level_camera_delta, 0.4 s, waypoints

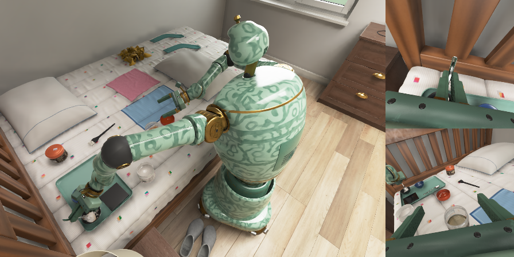R -149 712 744, -90 32 -31, -32 0 95, 110. L -460 818 219, -58 54 -61, -72 0 69, 7. Base. Camera 923, 2 76 65, 100 -2 0

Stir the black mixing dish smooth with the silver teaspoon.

R500500500 L490512510518501482493
